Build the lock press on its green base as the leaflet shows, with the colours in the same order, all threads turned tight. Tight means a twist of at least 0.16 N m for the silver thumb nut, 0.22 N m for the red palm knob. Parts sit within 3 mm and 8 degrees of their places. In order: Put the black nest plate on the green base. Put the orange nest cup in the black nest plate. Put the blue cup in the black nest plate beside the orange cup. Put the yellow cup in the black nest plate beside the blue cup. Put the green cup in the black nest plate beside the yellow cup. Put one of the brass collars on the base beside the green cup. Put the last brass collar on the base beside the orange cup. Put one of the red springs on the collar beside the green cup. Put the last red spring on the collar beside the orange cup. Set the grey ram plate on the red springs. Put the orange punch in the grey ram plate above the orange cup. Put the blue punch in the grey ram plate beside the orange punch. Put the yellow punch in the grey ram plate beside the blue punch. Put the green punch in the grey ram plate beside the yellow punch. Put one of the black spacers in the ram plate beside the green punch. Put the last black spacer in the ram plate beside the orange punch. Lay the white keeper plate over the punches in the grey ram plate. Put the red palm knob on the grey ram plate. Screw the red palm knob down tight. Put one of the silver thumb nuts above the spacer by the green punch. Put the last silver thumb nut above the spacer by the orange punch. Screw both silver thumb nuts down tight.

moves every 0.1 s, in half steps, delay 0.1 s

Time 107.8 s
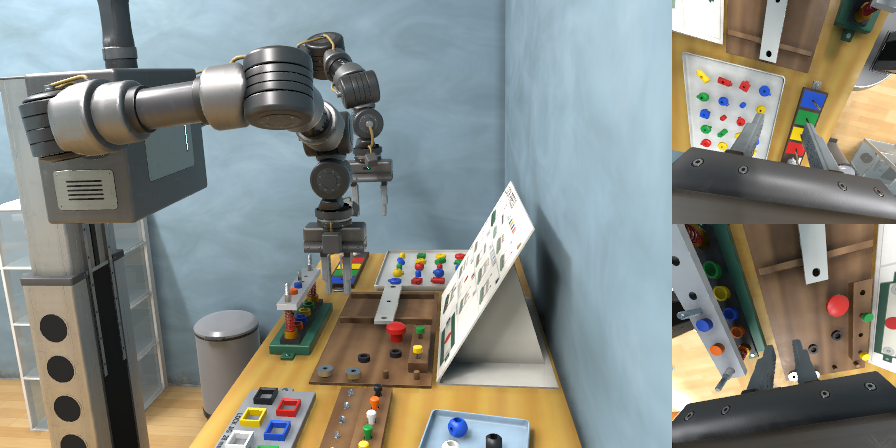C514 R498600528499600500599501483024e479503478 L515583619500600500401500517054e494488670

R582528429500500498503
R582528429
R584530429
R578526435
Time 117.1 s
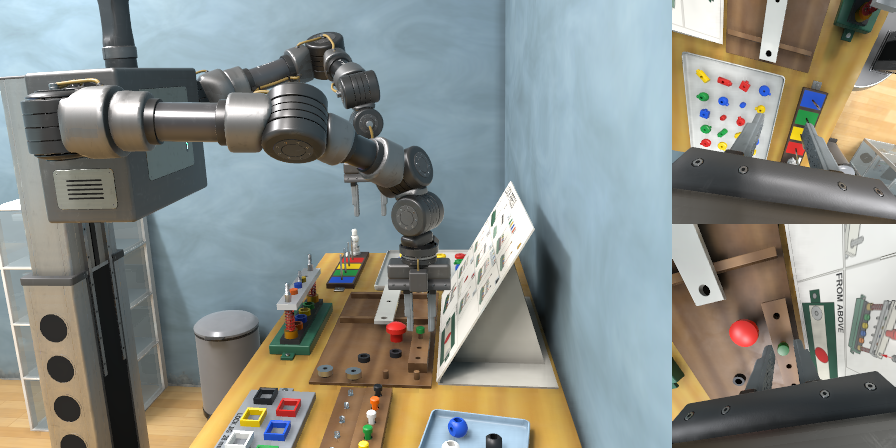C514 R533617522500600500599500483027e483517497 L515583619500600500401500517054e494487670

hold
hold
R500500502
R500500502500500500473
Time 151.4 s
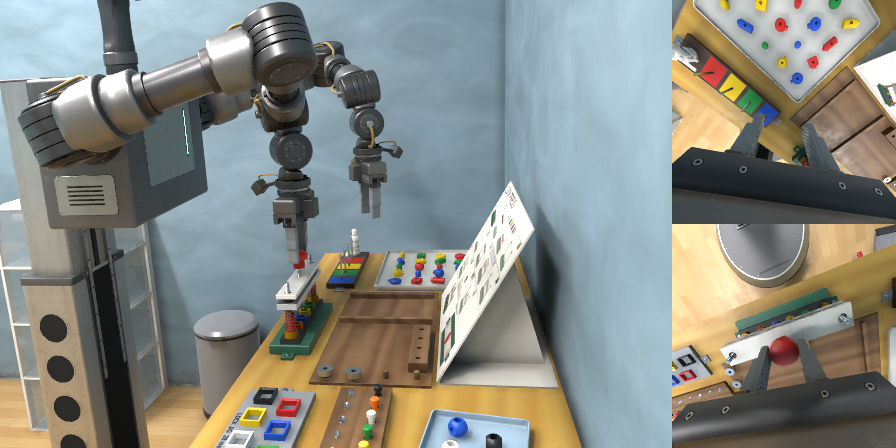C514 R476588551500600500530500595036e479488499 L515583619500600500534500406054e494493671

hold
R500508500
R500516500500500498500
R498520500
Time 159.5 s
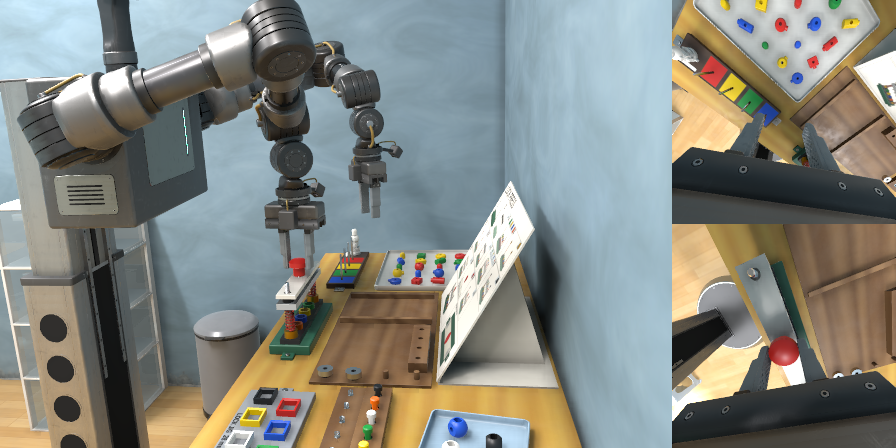C514 R476592551500600499591500458036e479486503 L515583619500600500534500406054e494492671

R500500500500624500500
R500500500500624500500
R500500500500626500500
R500500500500626500500e502512494
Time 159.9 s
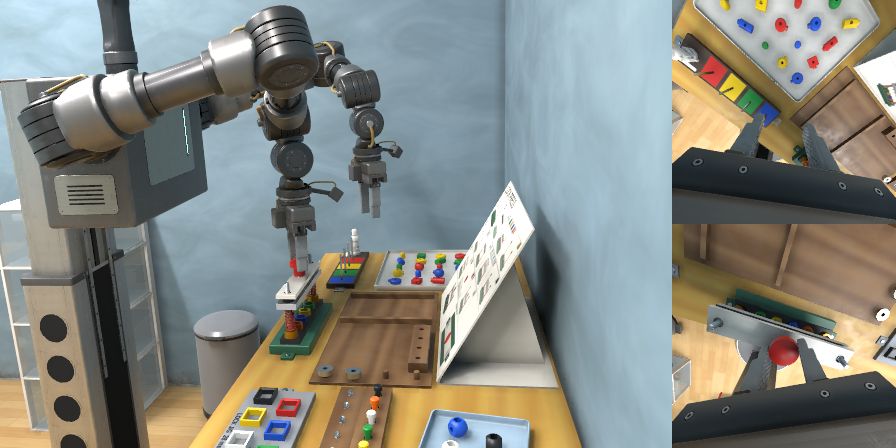C514 R476593551499600500525500403036e480489501 L515583619500600500534500406054e494492671

R500500500500624500500
R500500500500624500500
R500500500500624500500
R500500500500624500500
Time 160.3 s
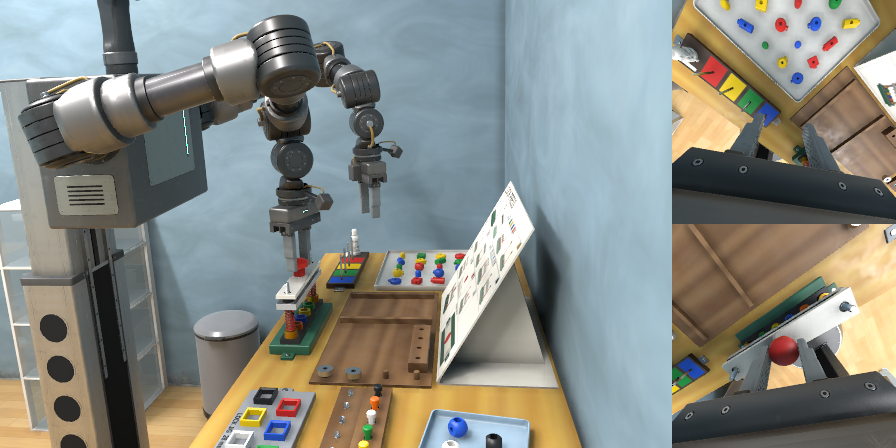C514 R476593551499600500440500420036e481493499 L515583619500600500534500406054e494493671

R500500500500624500500e502512494
R500500500500624500500
R500500500500624500500
R500500500500622500500
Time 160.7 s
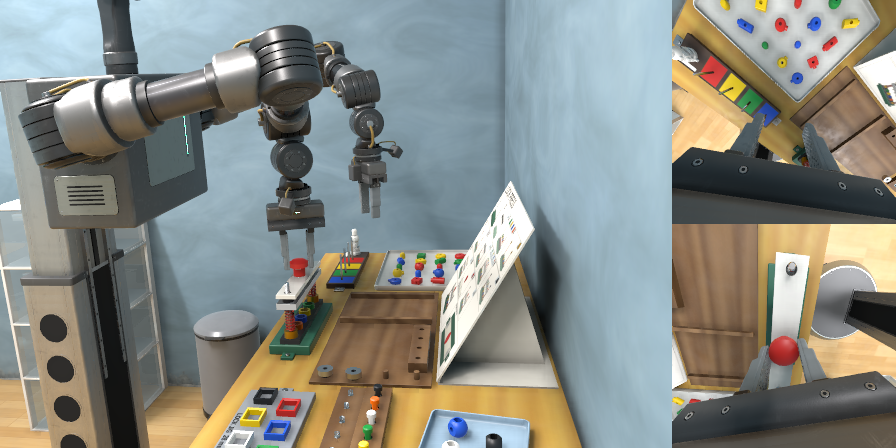C514 R476593551500600500400500498036e481496497 L515583619500600500534500406054e494493671

R500500500500626500500e502510496
R498500500500616500500
R498500500500574500500
hold
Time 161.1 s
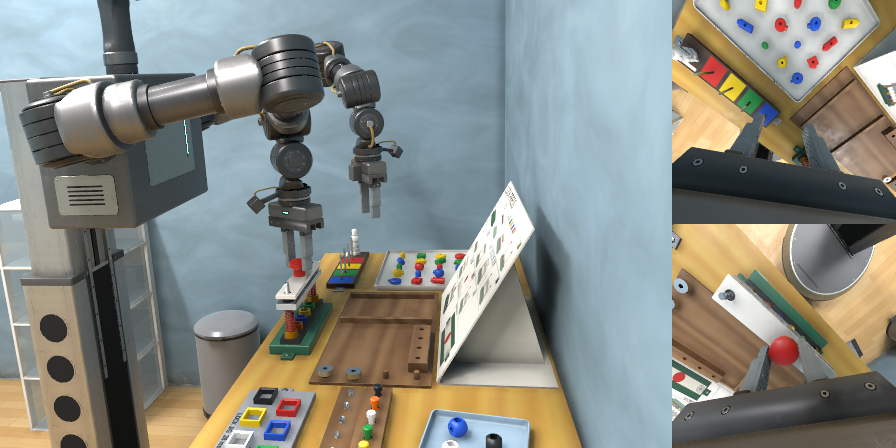C514 R476593551500600500434500575036e482499496 L515583619500600500534500406054e494492671

hold
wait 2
R498500500500500500510
hold
hold
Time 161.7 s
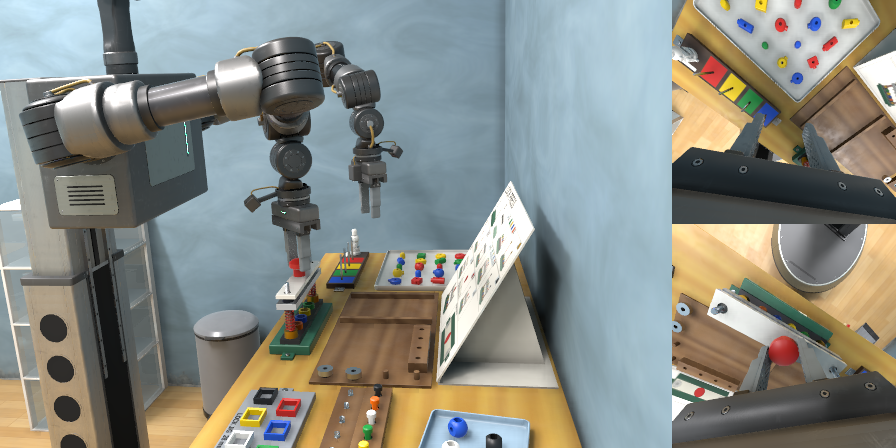C514 R476593551501600500444500583036e482500496 L515583619500600500534500406054e494493671

hold
R500500500500492502500
R502500500500450502500
R500500500500406500500
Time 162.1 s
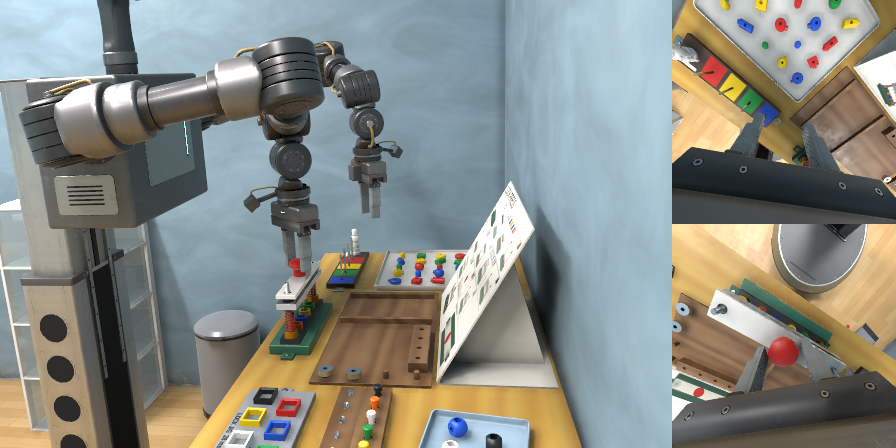C514 R476593551500600500442500582046e482500496 L515583619500600500534500406054e494493671

R500498500500382500500e498482504
R498498500500378500500
R500498500500376500500
R500500498500376500500e498484504
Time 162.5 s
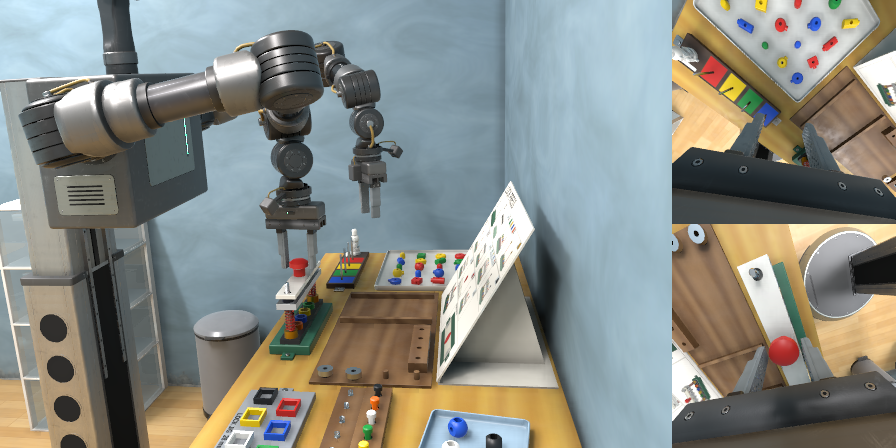C514 R476593552500600500402500519046e481497497 L515583619500600500534500406054e494492671

R500500498500376500500
R500500500502376500500e496480508
R500500500500376500500
R500500500500376500500
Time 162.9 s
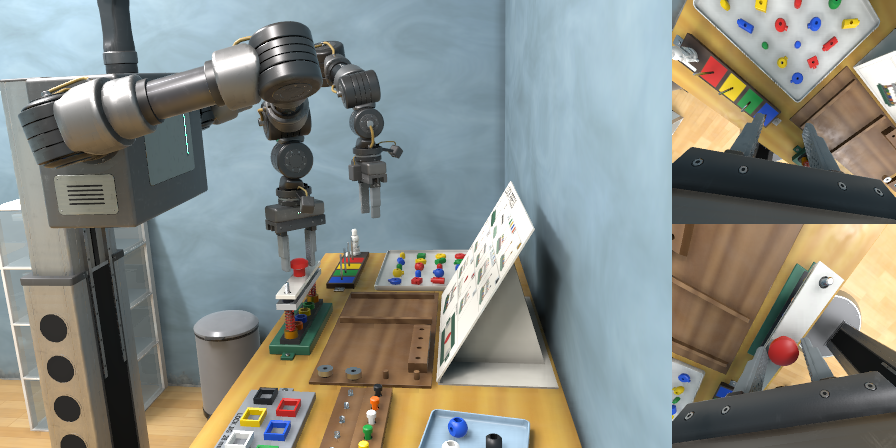C514 R476593551499600500424499435046e481494498 L515583619500600500534500406054e494492671

R498500500500376500500
R500500500502374500500e496482506
R500500500502376500500
R500498498500378500500
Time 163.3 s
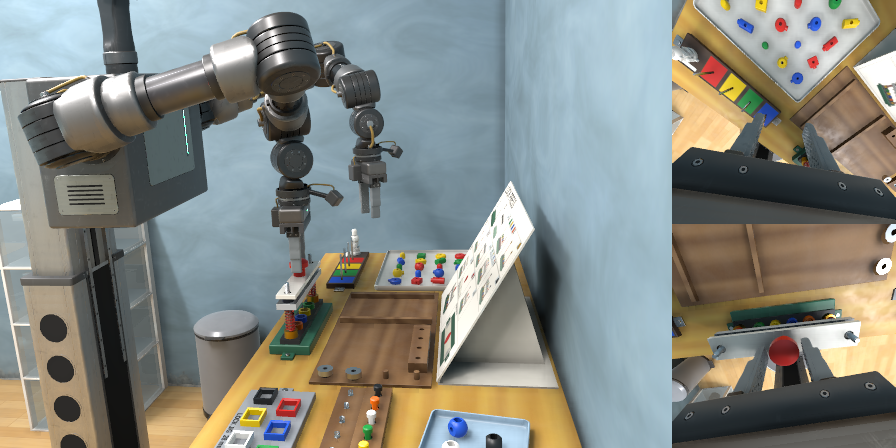C514 R476593552499600500504500400046e480490500 L515583619500600500534500406054e494492671

R498498500500376500500e493478514
R500500500500374500500
R500500500502376500500
R500500500502378500500
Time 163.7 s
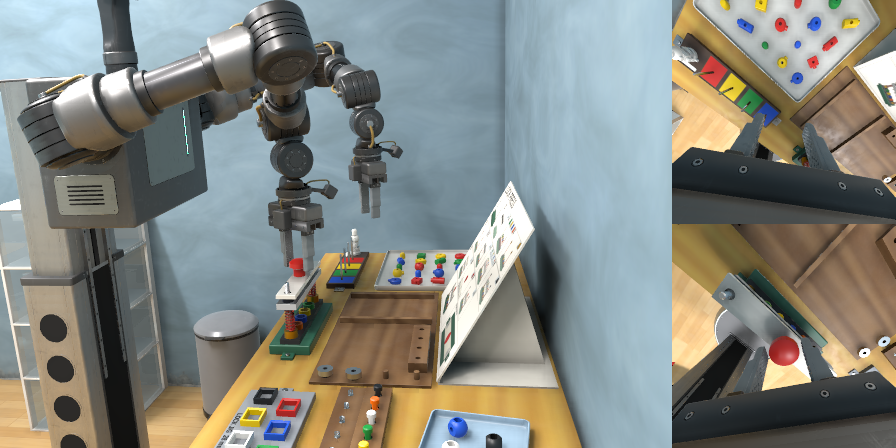C514 R476593551500600499580500441046e479486503 L515583619500600500534500406054e494493671

R500500498500376498500e493480512
R500500500500374498500
R498500500500376500500
R500498500500378502500
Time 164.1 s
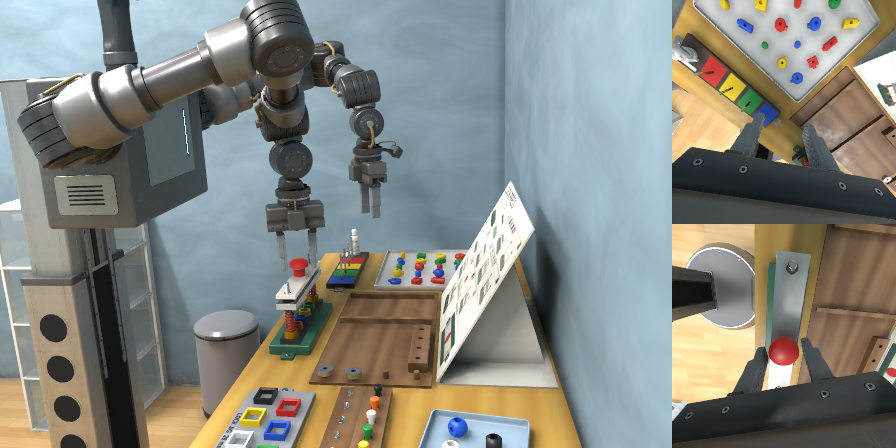C514 R476593551501600500597499525046e478483505 L515583618500600500534500406054e494493671

R500500500500376500500e493482512
R500500500500382500460
R498500500500424500460
R500498500500472500460
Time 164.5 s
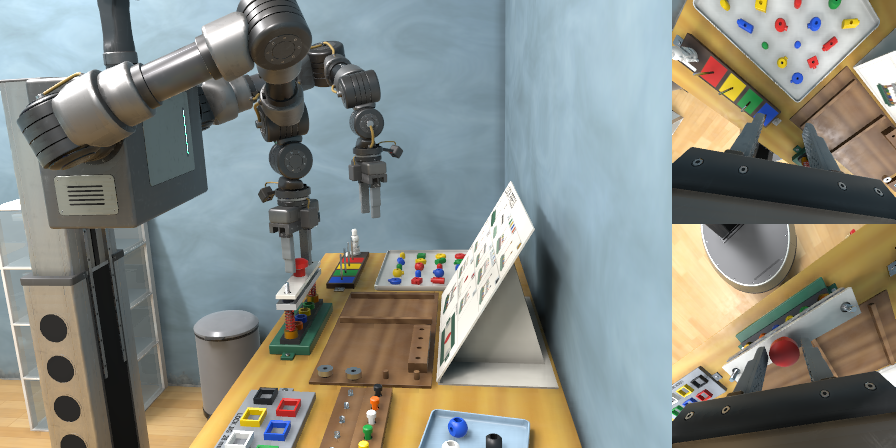C514 R476593551500600500543500590046e477480507 L515583619500600500534500406054e494492671

R500500500500496500460
R500500500500508500500
R500500500500550500500
R500500500500596500500
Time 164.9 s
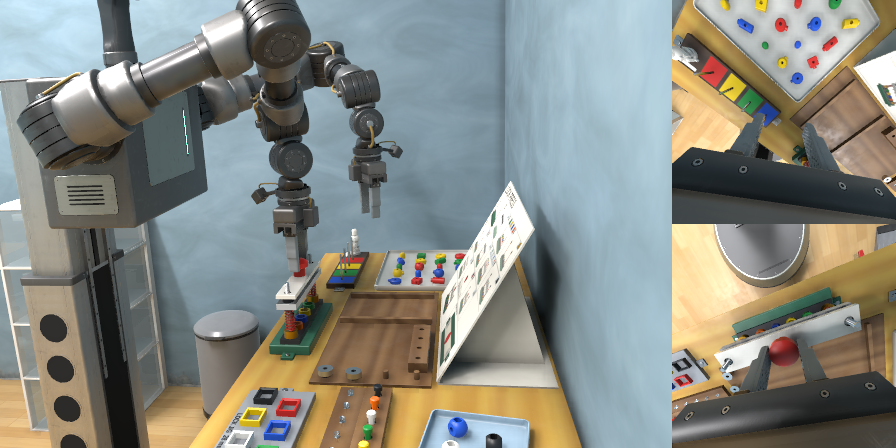C514 R476593551500600500532500595036e476480507 L515583619500600500534500406054e494492671

R500500500500618500500e504510492
R500500498500624500500
R500500498500624500500
R500500500500624500500
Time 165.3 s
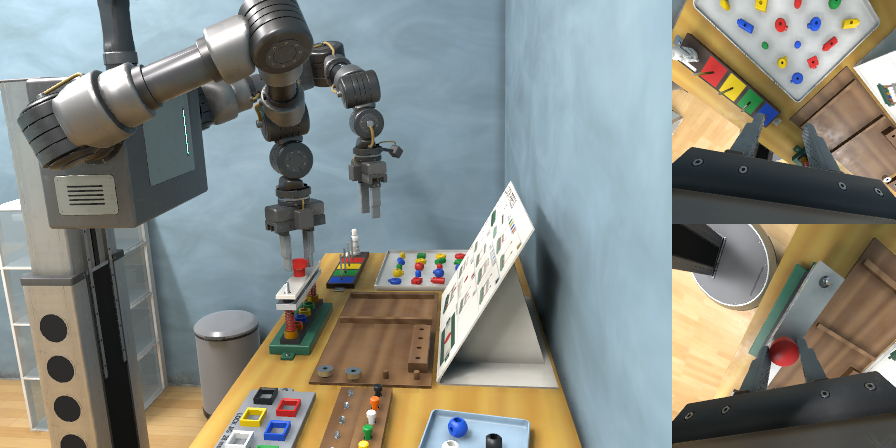C514 R476593551500600500589500545036e477482505 L515583619500600500534500406054e494492671

R500500500500624500500e504514492
R498500500500624500500
R498500500500624500500
R498500500500622500500
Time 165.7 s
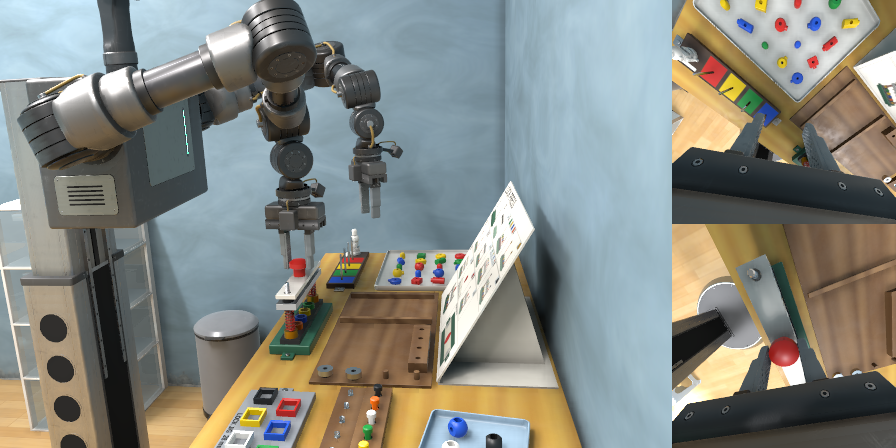C514 R476593551500600500591500458036e479486503 L515583619500600500534500406054e494493671

R498500500500626500500e504514492
R498500500500624500500
R498500500500624502500
R498500500500624502500e505516490
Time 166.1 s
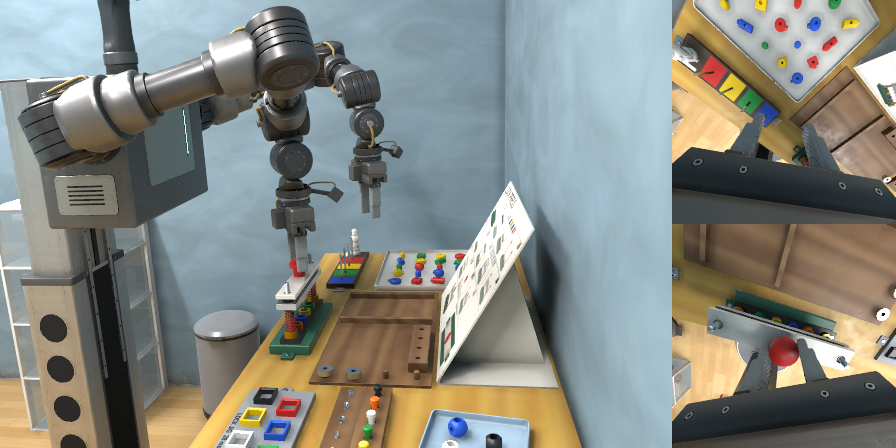C514 R476593551500600500524499403036e480489501 L515583619500600500534500406054e494492671

R500500500500624500500
R500500500500622500500
R500500502500624500500
R500500502500624500500e502512496
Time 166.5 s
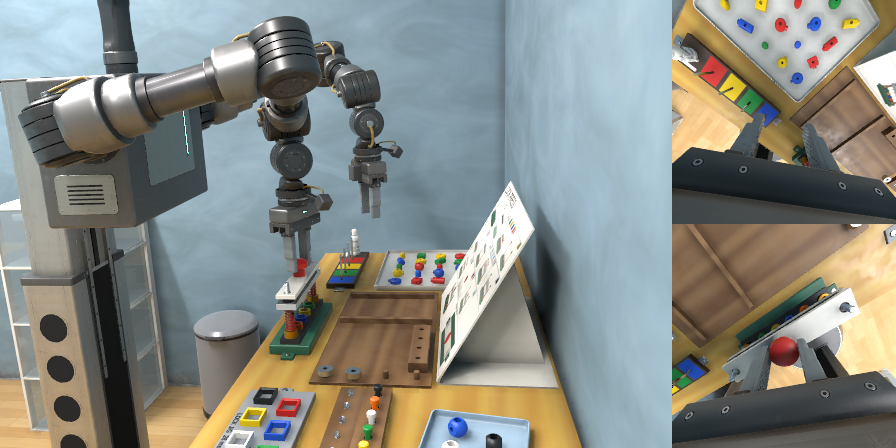C514 R476593551500600500440500420036e481493499 L515583619500600500534500406054e494492671

R500500502500624500500
R500500500500624500500
R500500500500624500500
R500500500500624500500e502510496
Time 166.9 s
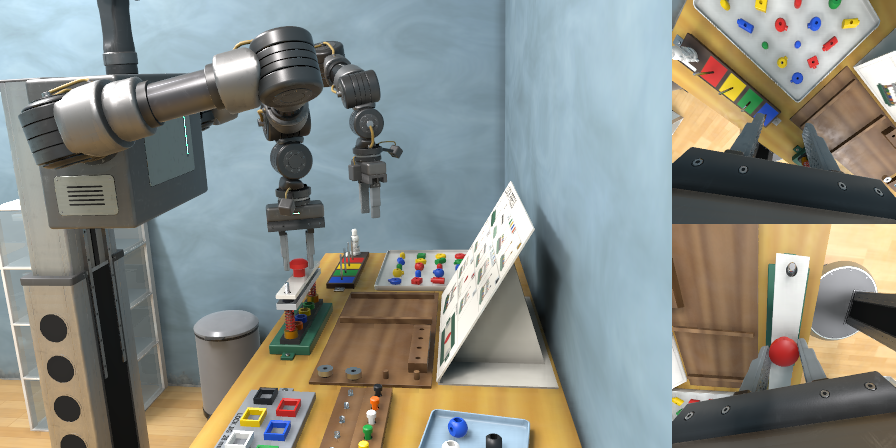C514 R476593551500600500400500497036e481497497 L515583619500600500534500406054e494493671

R500500500500626500500
R500500500500616500500
R500500500500574500500
R500500500500528500500
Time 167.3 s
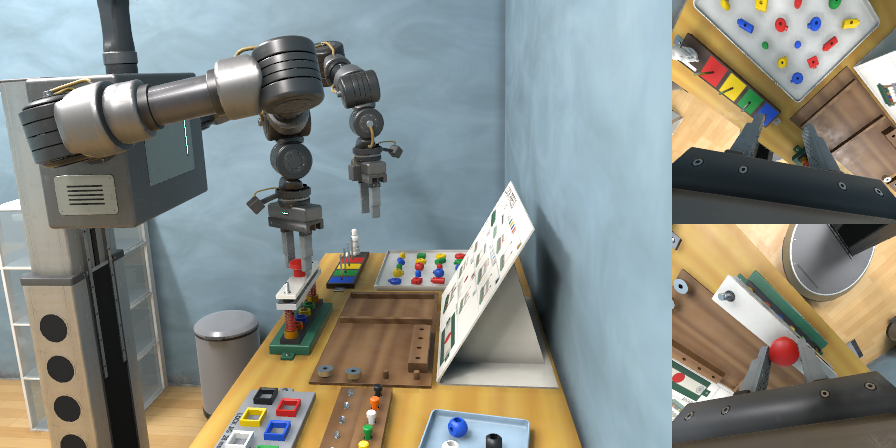C514 R476593551500600500434500575036e482500496 L515583619500600500534500406054e494492671

hold
hold
R500500500500500500510
hold
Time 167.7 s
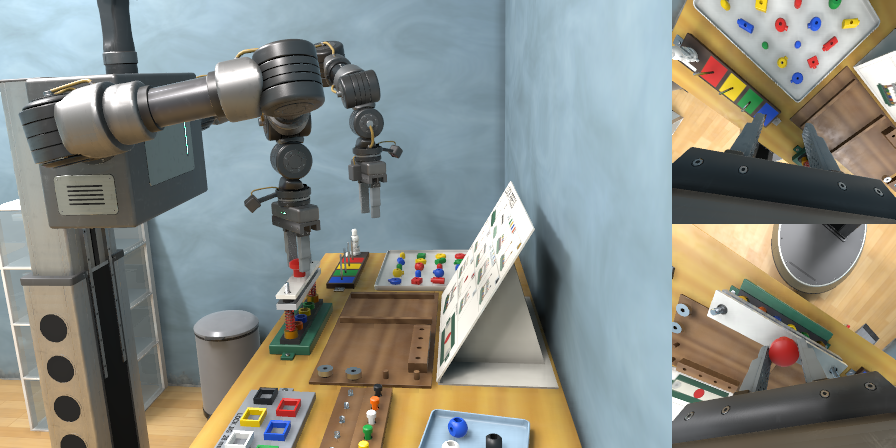C514 R476593551500600500444500583036e482500496 L515583619500600500534500406054e494492671

hold
hold
R500498500500492500500
R500500500500450500500
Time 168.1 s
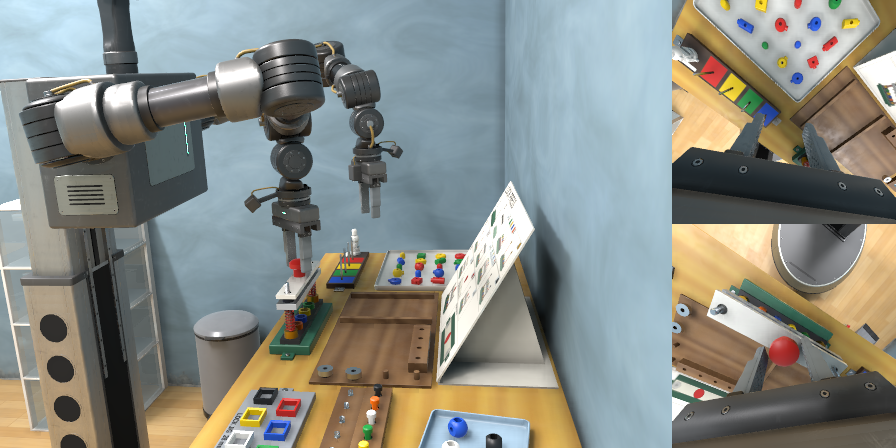C514 R476593551500600500444500583046e482500496 L515583619500600500534500406054e494492671

R500500500500406500500e498484504
R498500500500382500500
R498500500500376500500
R500498500502374500500
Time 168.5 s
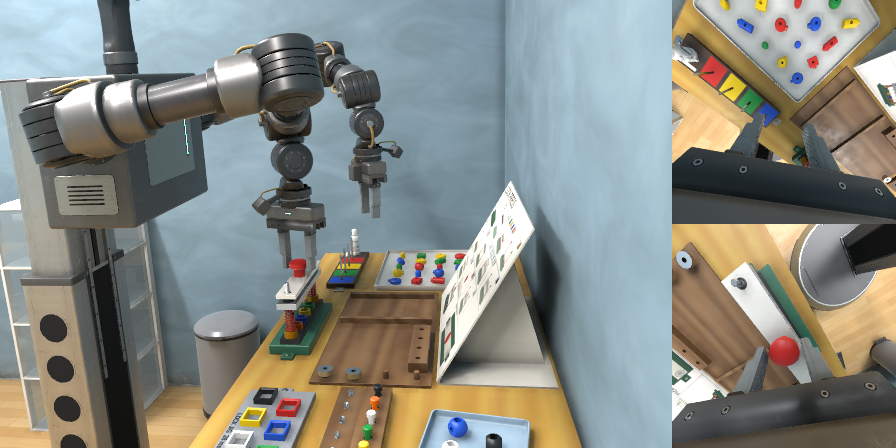C514 R476593551500600500409500541046e482498497 L515583619500600500534500406054e494493671

R500500500500376500500e498480504
R500500498500378500500
R500500500500376500500
R500500500500374500500e495480510
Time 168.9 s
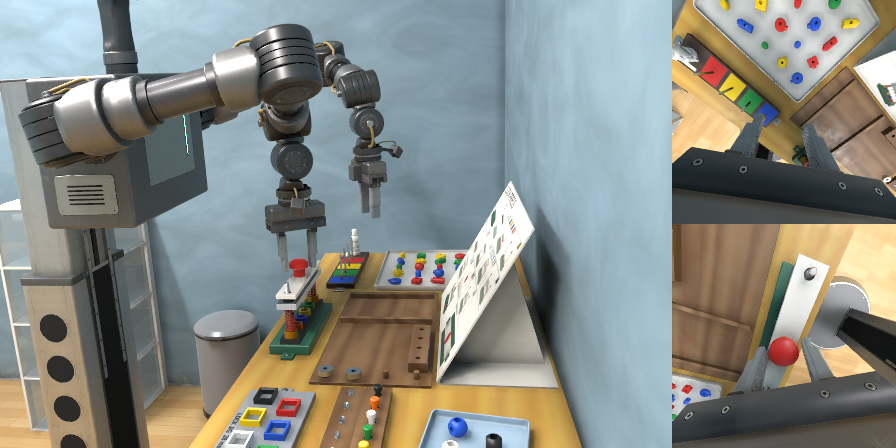C514 R476593551499600500411500454046e481495498 L515583618500600500534500406054e494492671

R498500500500378500500
R498498500500378500500
R500498500502376500500
R500500500502376500500e496482508
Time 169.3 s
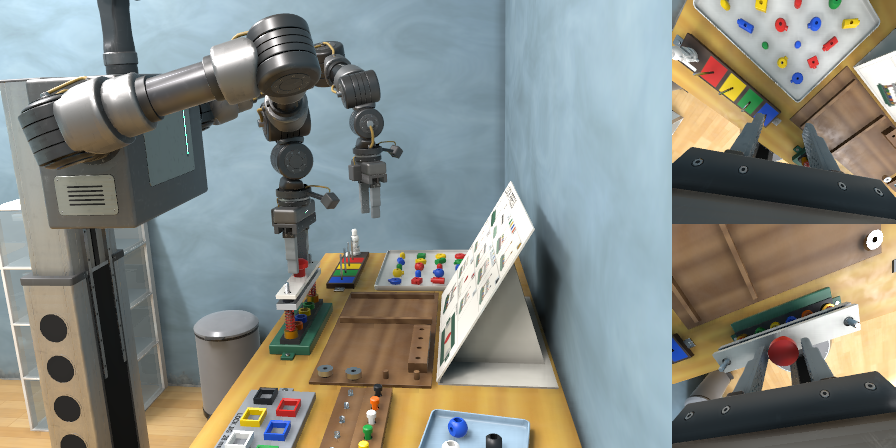C514 R476593551499600499481499402046e480491500 L515583619500600500534500406054e494493671

R500500498500376500500
R500500500500378498500
R500500500500376500500
R500500500500376500500e493480512
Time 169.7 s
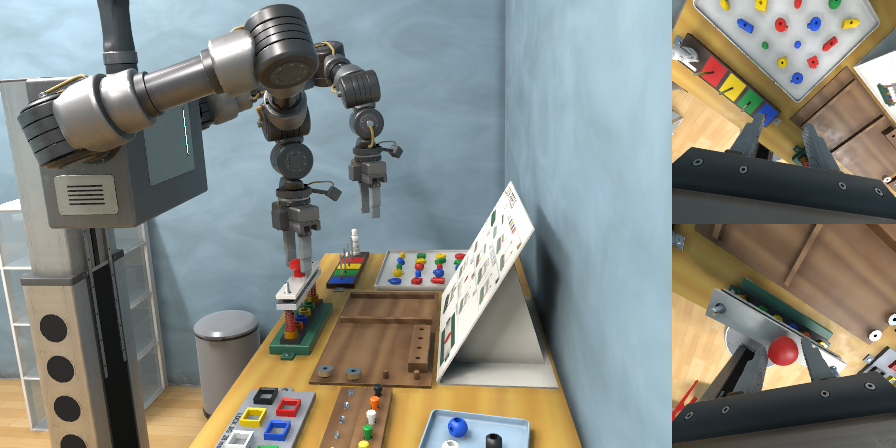C514 R476593551500600499565500424046e479488502 L515583619500600500534500406054e494492671

R500500500500376500500
R498500500500376500500
R498498500500376500500
R500500500500376500500e495484510
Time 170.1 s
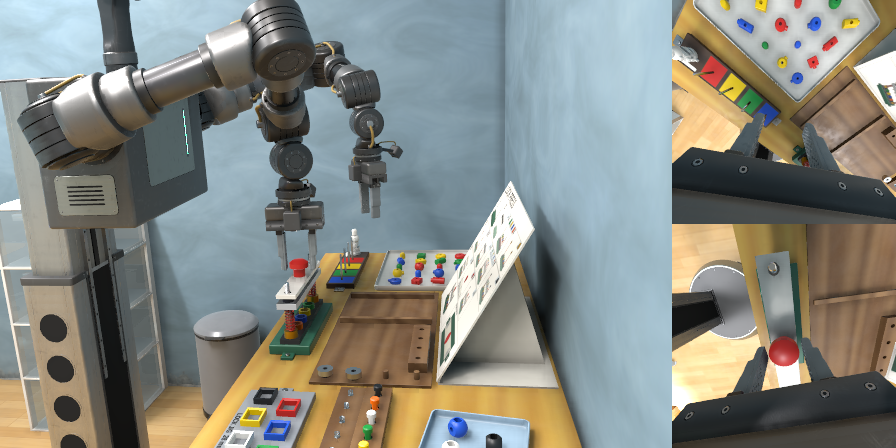C514 R476593551500600499600500503046e478485504 L515583619500600500534500406054e494493671

R500500500502376500500
R500500498500376500500e493482510
R500500500500384500460
R500500500500426500460
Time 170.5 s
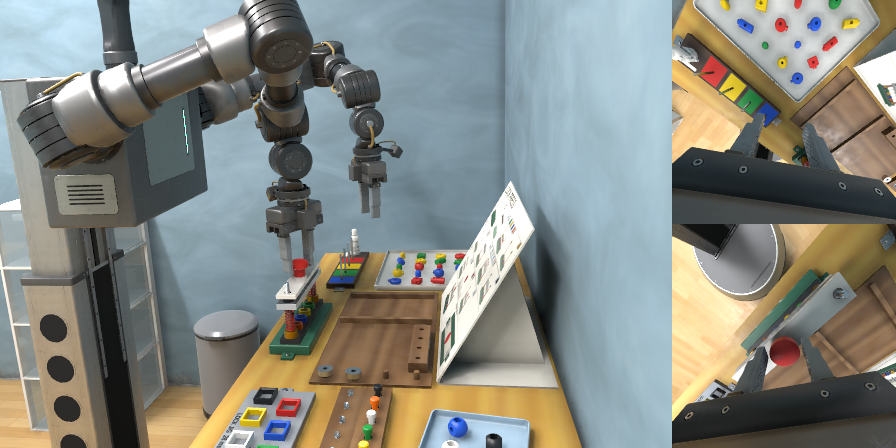C514 R476593551501600500560500580046e477481506 L515583619500600500534500406054e494492671

R500498500500472500460
R500498500500496500462
R500500500500508500500
R500500500500550500500e500500500
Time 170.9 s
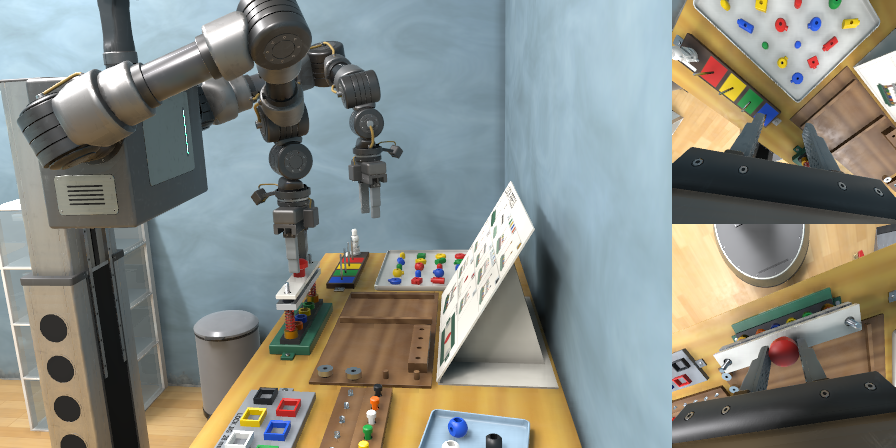C514 R476593551501600500531500595036e477480507 L515583619500600500534500406054e494492671

R500500500500596500500
R500500500500620500500
R500500500500624500500
R500500500500624500500
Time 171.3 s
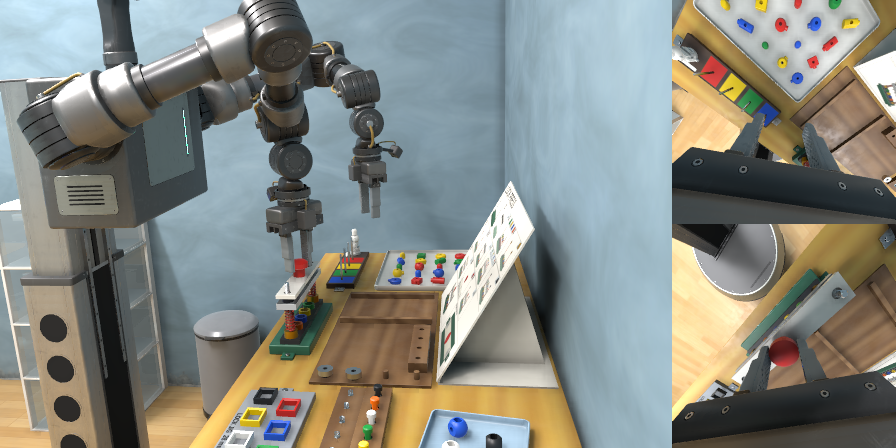C514 R476593551501600500577500564036e477482506 L515583619500600500534500406054e494493671

R500500500500624500500e505512490
R498500500500626500500
R498500500500624500500
R500500500500622500500
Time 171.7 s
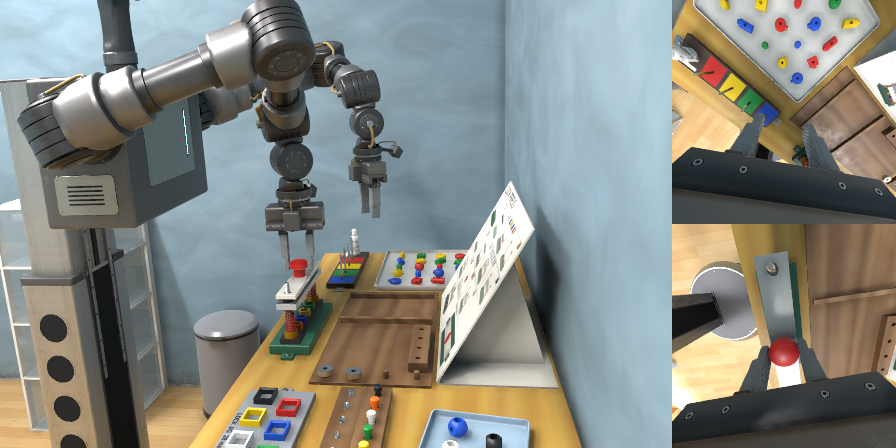C514 R476593551500600500598500479036e479485503 L515583619500600500534500406054e494493671

R500500500500624502500e505514490
R498500500500624500500
R498500500500624500500
R498498500500624500500
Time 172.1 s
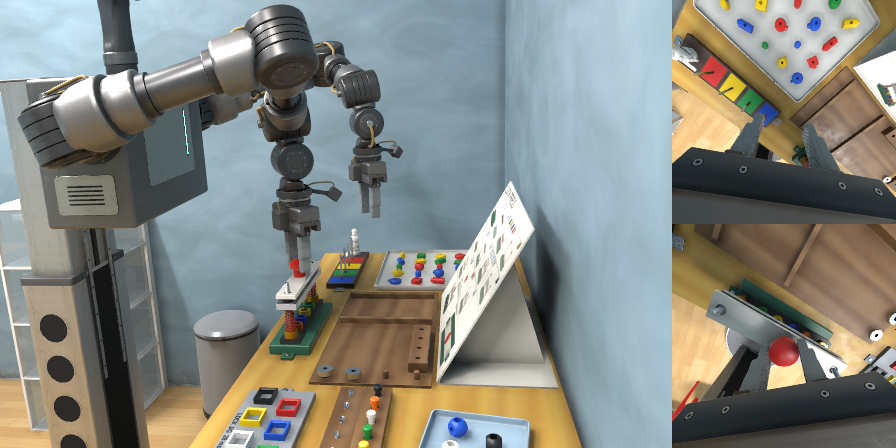C514 R476593551500600499545500411036e480489501 L515583619500600500534500406054e494493671

R500498500500624500500e505514490
R500498500500626500500
R500498500500624500500
R498498500500624500500e503514490
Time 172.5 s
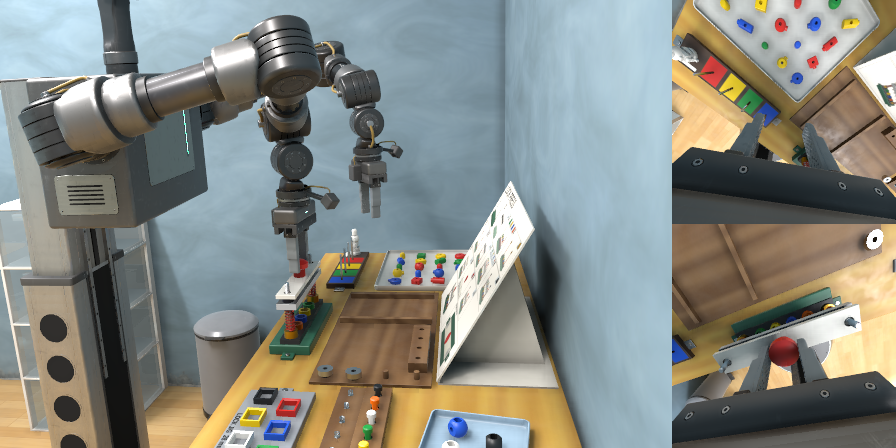C514 R476593551500600500459499409036e481493499 L515583619500600500534500406054e494492671

R500498500500624500500
R500498502500624500500e502510494
R500498502500624500500
R500498500500626500500
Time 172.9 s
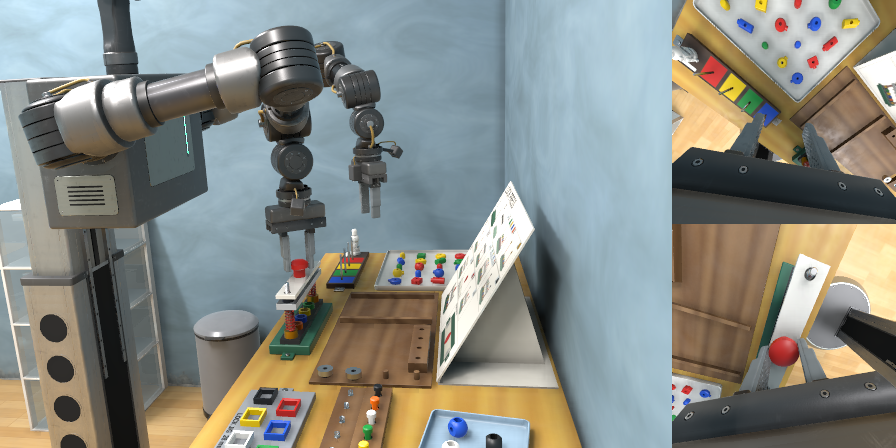C514 R476593551500600500403500475036e481496498 L515583619500600500534500406054e494492671

R498498500500624500500e502514492
R500498500500622500500
R500498500500616500500
R500498500500576500500
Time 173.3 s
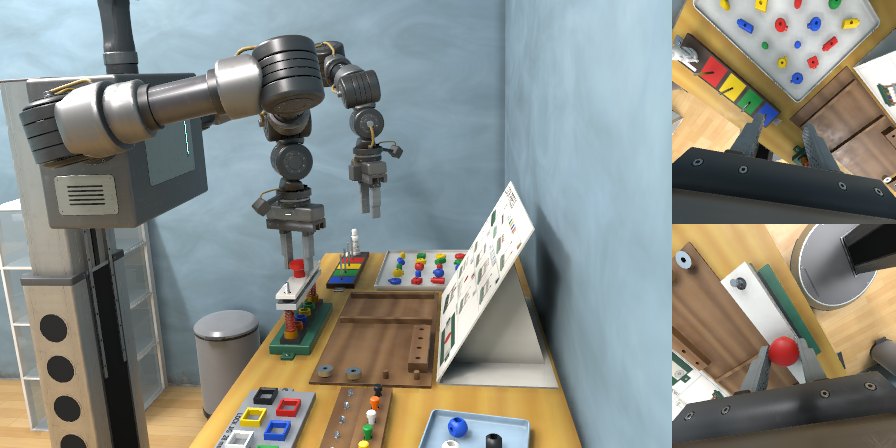C514 R476593551500600500420500560036e482499497 L515583619500600500534500406054e494492671

R498498500500530500500
hold
hold
hold
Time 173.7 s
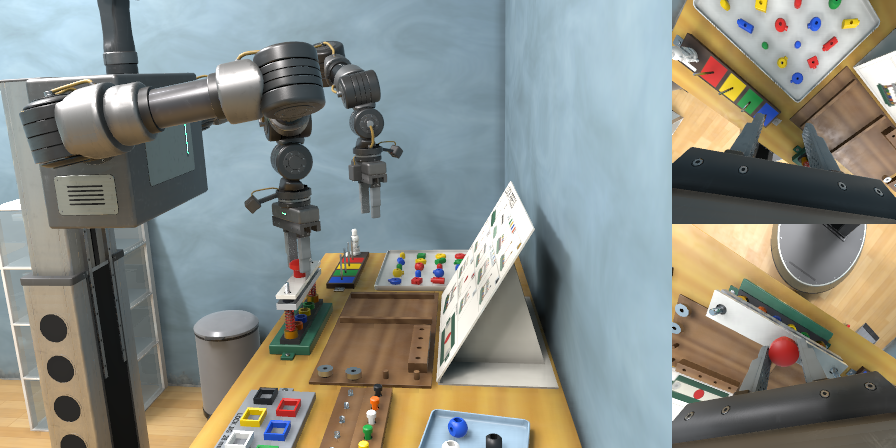C514 R476593551500600500444500583036e482501496 L515583619500600500534500406054e494492671

hold
hold
R498496500
hold
hold
R500496500500500500510
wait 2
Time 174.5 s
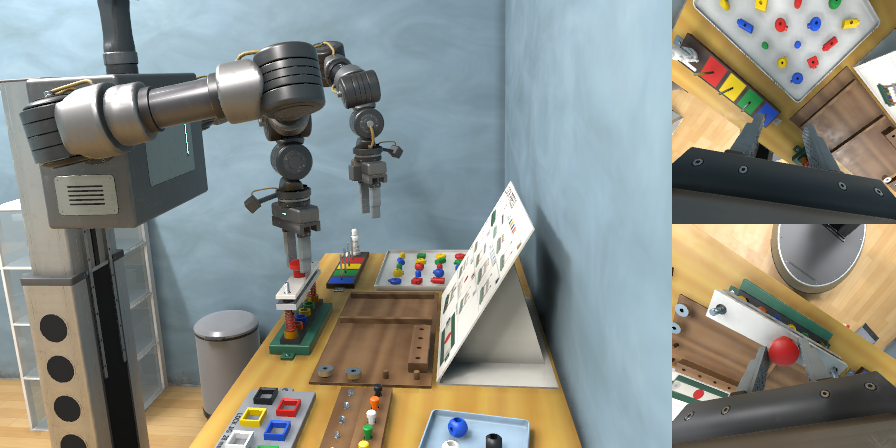C514 R476593551500600500444500583046e482501496 L515583619500600500534500406054e494492671

hold
R500502498500492500500
R498500498500450500500e498486504
R498500500500404500500
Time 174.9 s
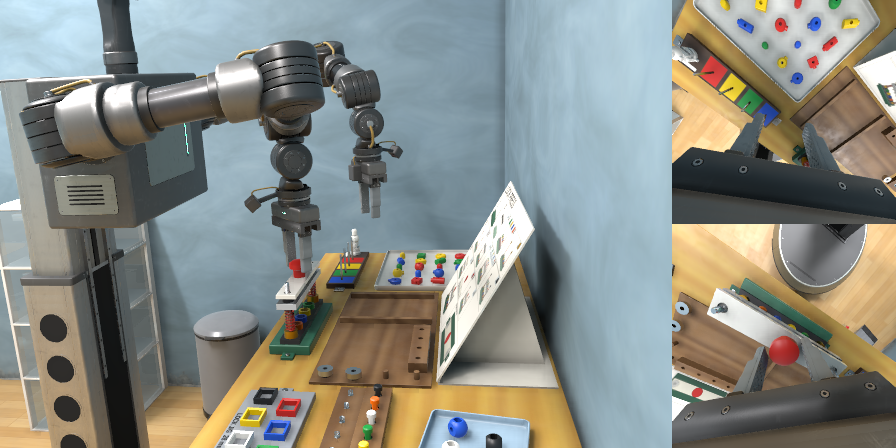C514 R476593551500600500439500579046e482501496 L515583619500600500534500406054e494492671

R498500500500382500500
R500500500500378500500
R500498500500378500500e498482506
R500500500500378500500
